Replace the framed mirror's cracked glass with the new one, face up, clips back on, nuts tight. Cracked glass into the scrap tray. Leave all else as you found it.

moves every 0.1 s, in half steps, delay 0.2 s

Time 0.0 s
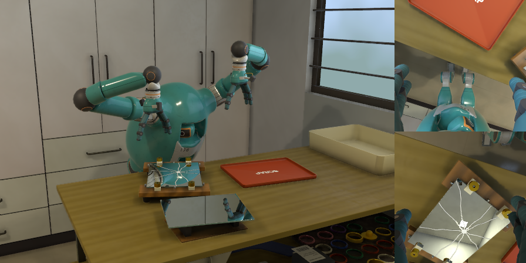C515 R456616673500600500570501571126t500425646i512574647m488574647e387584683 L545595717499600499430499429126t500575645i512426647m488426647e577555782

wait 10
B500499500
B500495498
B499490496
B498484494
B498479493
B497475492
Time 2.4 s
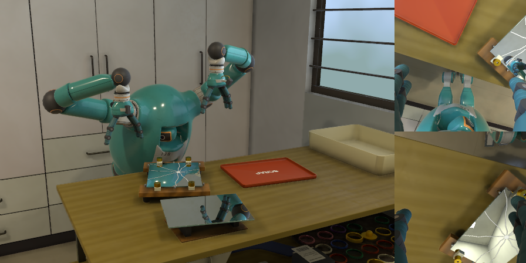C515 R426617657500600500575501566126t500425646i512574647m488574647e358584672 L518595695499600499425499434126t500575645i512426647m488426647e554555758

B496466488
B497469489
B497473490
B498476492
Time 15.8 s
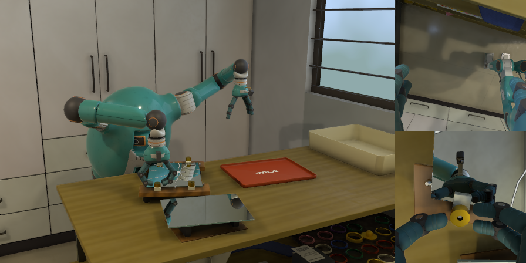C515 R465646611500600500596500526029t500476630i512522631m488522631e393583630 L553620777500600500421500439126t500575645i512426647m488426647e530589843

Rt500505500i500494500m500494500
Rt500503500i500494500m500494500
Rt500498500i500494500m500494500
R501500502i500494500m500494500
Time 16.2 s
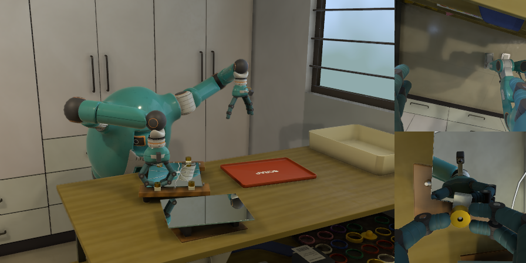C515 R465647611500600500596500526019t500481630i512517631m488517631e393584630 L553620777500600500421500439126t500575645i512426647m488426647e530589843

Rt500502498i500497498m500498498
Rt500511494i500493495m500494495
Rt500517490i500489492m500489492 L500500500
Rt500518489i500486491m500487492
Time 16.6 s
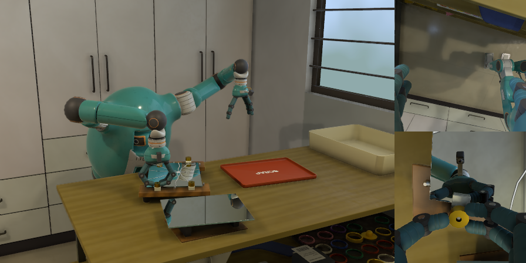C515 R466647611500600500596500526017t500480629i512514631m488513631e393584630 L553620777500600500421500439126t500575645i512426647m488426647e530589843

Rt500518490i500484491m500485492
hold
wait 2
R500500500501454502500
R500500500501408502500
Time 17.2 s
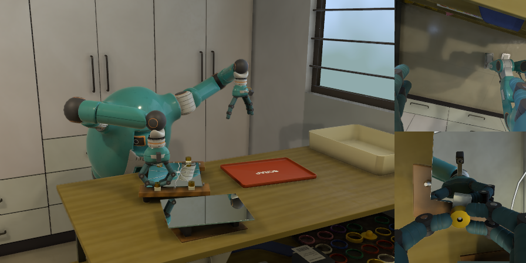C515 R465647611500600500596500526015t500482629i512514631m488514631e393584630 L553620777500600500421500439126t500575645i512426647m488426647e530589843

R500500500500392503500
R500500500498396501500e502504499
R500500500498434501500
hold
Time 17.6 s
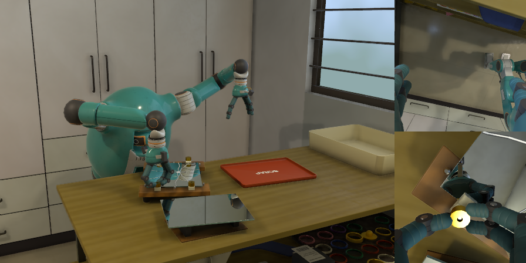C515 R465647611500600501563499578015t500482629i512515631m488514631e393585630 L553620777500600500421500439126t500575645i512426647m488426647e530589843

hold
hold
R500500500498456501500
R500500500498412501500
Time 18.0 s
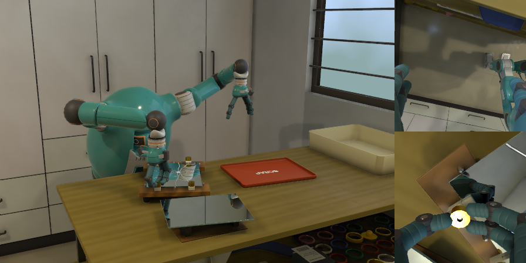C515 R465647611500600501547499589015t500482629i512515631m488514631e393585630 L553620777500600500421500439126t500575645i512426647m488426647e530589843

R500500500500396503500
R500500500500396503500e503500500
R500500500498396501500
R500500500500396500500
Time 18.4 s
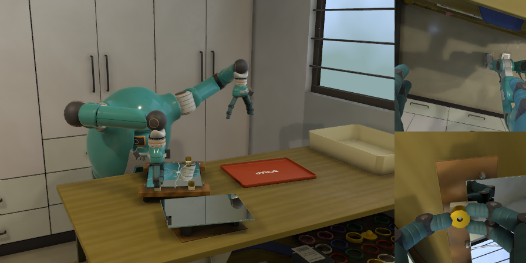C515 R465647611499600501488499599015t500482629i512515631m488514631e393587629 L553620777500600500421500439126t500575645i512426647m488426647e530589843

R502500499500394500500t500514493i500486492m500487493
R502500499498394501500t500513493m500488493
R502500499497396500500t500514492i500485491m500486492
R502500499499394498500t500516490i500484489m500485491
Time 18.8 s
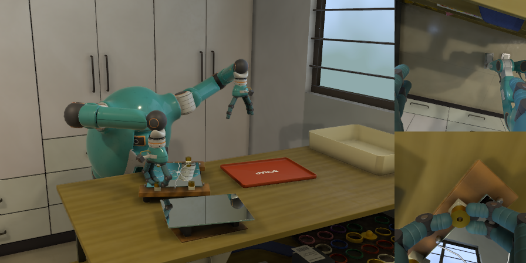C515 R465647611499600501422499562015t500482629i512515632m488514631e393588629 L553620777500600500421500439126t500575645i512426647m488426647e530589843

R502500499500394500500t500517490i500483489m500484491e497502500
R502500499500394500500
R502500499500394500500
R502500499500394500500
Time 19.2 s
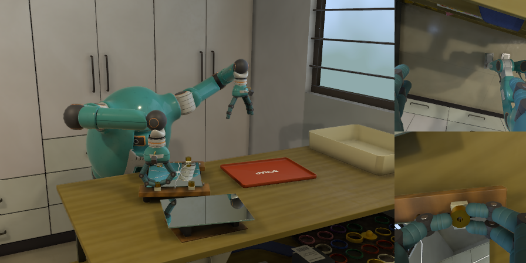C515 R465647611499600500401499490015t500482629i512515631m488514631e393590629 L553620777500600500421500439126t500575645i512426647m488426647e530589843

R502500499500396500500
R503500500500394500500e500500500
R503500500500394500500
R503500500500394500500
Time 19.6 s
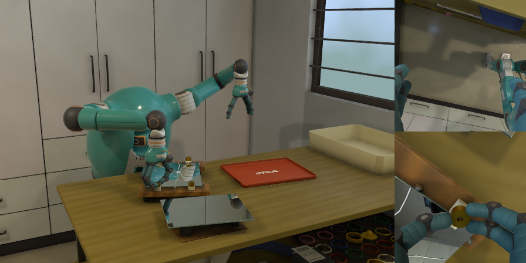C515 R465647611500600500436499423015t500482629i512515631m488514631e393591628 L553620777500600500421500439126t500575645i512426647m488426647e530589843

R503500500502394499500
R503500500503394500500
R503500500501394502500
R503500500500394500500e504502499
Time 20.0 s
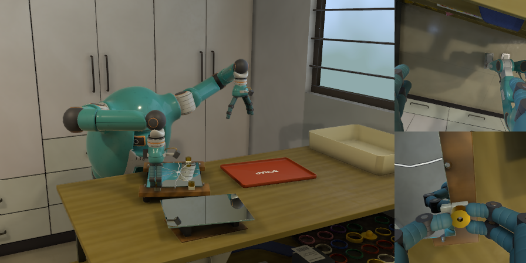C515 R465647611500600500510500400015t500482629i512515631m488514631e392592628 L553620777500600500421500439126t500575645i512426647m488426647e530589843

R503500500500394500500
R503500503500402500500t500513493i500487492m500488493
R503500503501438502500t500504498i500495498m500496498
Rt500499500i500501500m500501500
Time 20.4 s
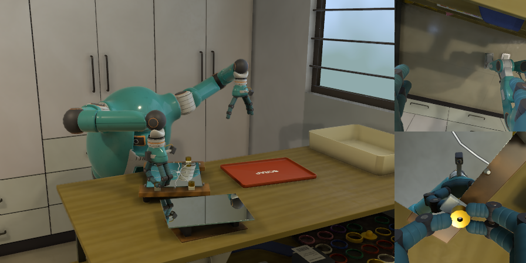C515 R465646610500600500577499436015t500482629i512515631m488514631e392593628 L553620777500600500421500439126t500575645i512426647m488426647e530589843

Rt500498500i500502500m500502500
R501502502500500500500t500497500i500504500m500504500
Rt500496500i500505500m500505500
Rt500494500i500507500m500508500
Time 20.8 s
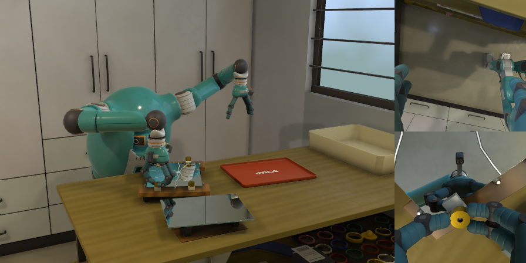C515 R465646611500600500587500451018t500480630i512516632m488515631e393594628 L553620777500600500421500439126t500575645i512426647m488426647e530589843

Rt500496500i500505499m500506499
Rt500499500m500503499
Rt500501500
hold
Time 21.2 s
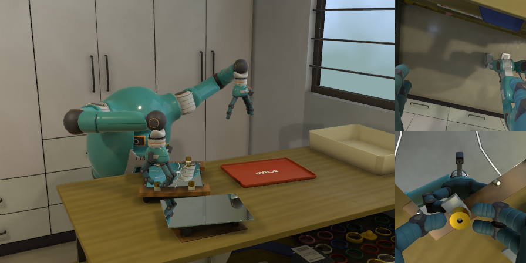C515 R465647611500600500587500451030t500475629i512522631m488522631e393594628 L553620777500600500421500439126t500575645i512426647m488426647e530589843

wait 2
R500500500500546500500
R500500500502592499500e498494501
R500500500500610497500
R500498500499610498500
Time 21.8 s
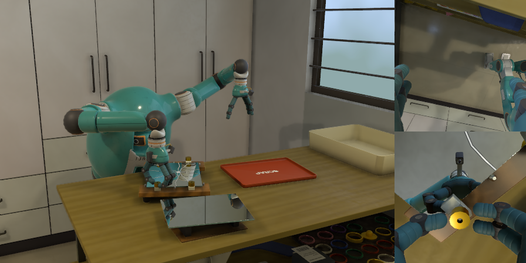C515 R465647611500600500574500432029t500476629i512523631m488522630e393594628 L553620777500600500421500439126t500575645i512426647m488426647e530589843

R500500500500612500500e500488503
R500500500500612500500
R500498500500610500500
R500500500500612497500
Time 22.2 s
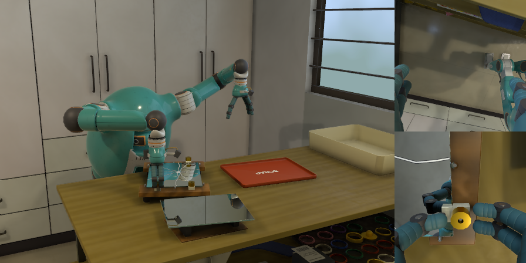C515 R465647611500600500501500400029t500476629i512523631m488522630e393592628 L553620777500600500421500439126t500575645i512426647m488426647e530589843

R500500500499612498500
R500500500500614500500
R500500500502612499500e500488503
R500500500500612497500
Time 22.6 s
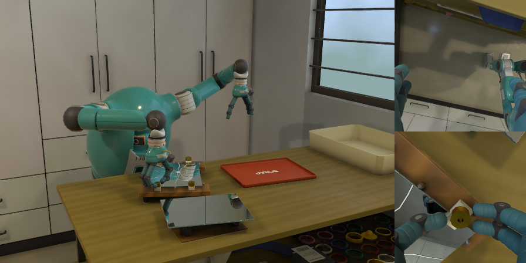C515 R465647611500600499427500432029t500476629i512523631m488522630e392591628 L553620777500600500421500439126t500575645i512426647m488426647e530589843

R500500500499612498500
R500500500500604500500
R500500500500566500500
R500500500500524500500
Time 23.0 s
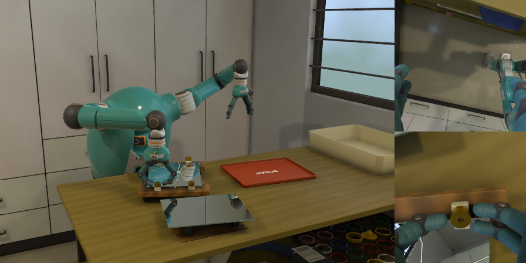C515 R465647611500600500400500507029t500476629i512523631m488522630e393589629 L553620777500600500421500439126t500575645i512426647m488426647e530589843

hold
hold
R500500500500538500500
R500500500500578500500
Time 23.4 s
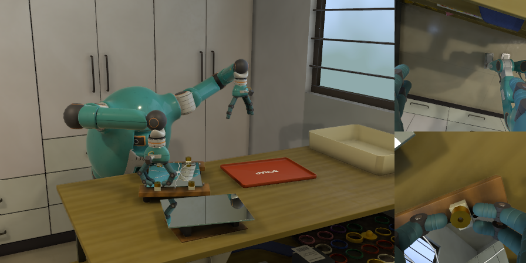C515 R465647611500600500404500527029t500476629i512523631m488522630e393589629 L553620777500600500421500439126t500575645i512426647m488426647e530589843

R500500500499594498500e500490503
R500500500499596498500
R499498498502596499500
R499498498502596499500
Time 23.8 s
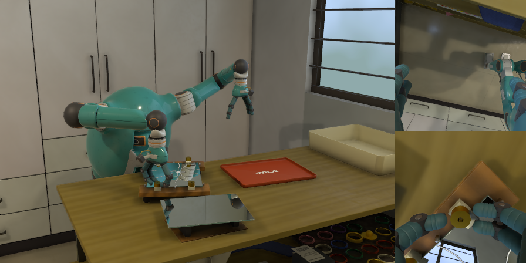C515 R465647611500600499432500573029t500476629i512523631m488522630e393588629 L553620777500600500421500439126t500575645i512426647m488426647e530589843

R499500498500596500500e500490503
R500500500499596498500
R500500500499596498500
R500502500502596499500
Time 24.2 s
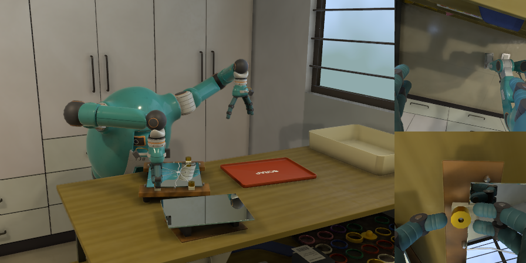C515 R465646611500600500496500600029t500476629i512523631m488522630e393587629 L553620777500600500421500439126t500575645i512426647m488426647e530589843

R500500500502596499500
R500500500500596500500t500505500i500496500m500496500e501486504
R498500501500596500500i500495500m500495500
R500500500499590498500t500505500i500495500
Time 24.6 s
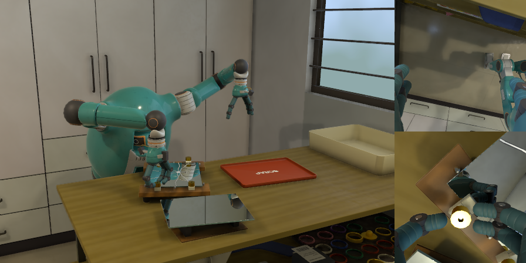C515 R465647611500600500562500578029t500476629i512523631m488522630e393586630 L553620777500600500421500439126t500575645i512426647m488426647e530589843

R499500498499556498500t500503500i500495500m500495500
R499500498500522500500t500498500i500495500m500495500
Rt500501498i500498499m500498499
R500500500t500508495i500493496m500494497
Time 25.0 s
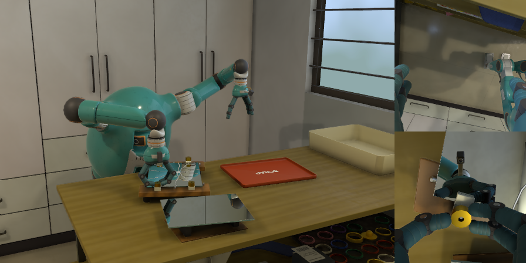C515 R465647611500600500593500537018t500481630i512517631m488517630e393584630 L553620777500600500421500439126t500575645i512426647m488426647e530589843

R500500500500492500500t500513492i500490493m500491494
R500500500500454500500t500510495i500491495m500492496
R500498500500412500500i500490495m500491496
R498498501501392502500t500509497i500490496m500492497
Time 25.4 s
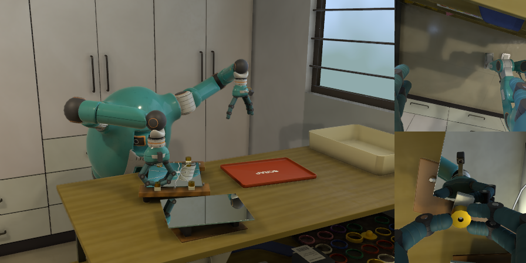C515 R465647611500600500591500542016t500482628i512516630m488515630e393584630 L553620777500600500421500439126t500575645i512426647m488426647e530589843

R498498501500388503500i500491496
R498500501498388501500t500509496i500490495m500491496e497502500
R498500501498388501500t500510495
R497500500500388503500
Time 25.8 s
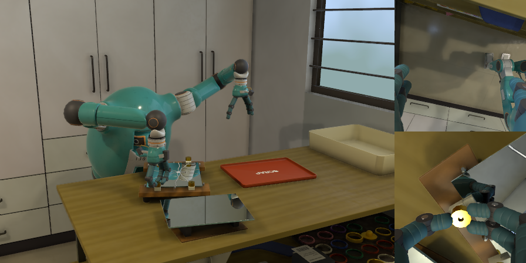C515 R465646611500600500534500594016t500483629i512516631m488515630e393586630 L553620777500600500421500439126t500575645i512426647m488426647e530589843

R497500500500390503500
R497500500501388502500t500508496i500491495m500492496
R497500500500388500500e496506498
R497500500498388501500m500493496
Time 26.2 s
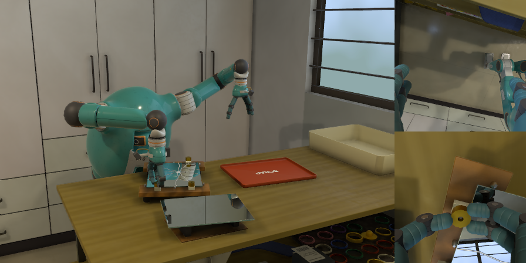C515 R466646611500600500454500589015t500483629i512516631m488515630e393587629 L553620777500600500421500439126t500575645i512426647m488426647e530589843

R496500498498388501500
R496500498498388501500t500507496
R497500497500388500500e497500500
R497500497501388502500
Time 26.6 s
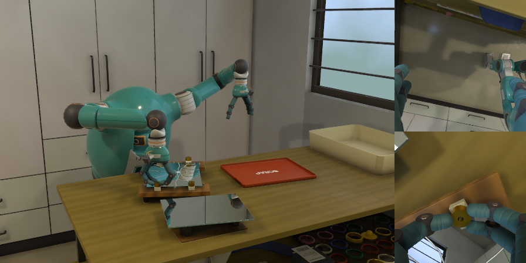C515 R465646611500600500403500526015t500482629i512516631m488514630e393589629 L553620777500600500421500439126t500575645i512426647m488426647e530589843

R497500497498388501500
R499500498498388501500
R499500498500390500500
R499500498501388502500
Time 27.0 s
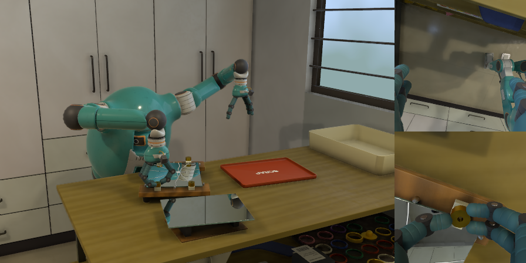C515 R465646611500600499416500446016t500482629i512515631m488514630e392590629 L553620777500600500421500439126t500575645i512426647m488426647e530589843

R499500498501386502500
R499500498500388500500e502502499
R500500500500388500500
R500500500500388500500
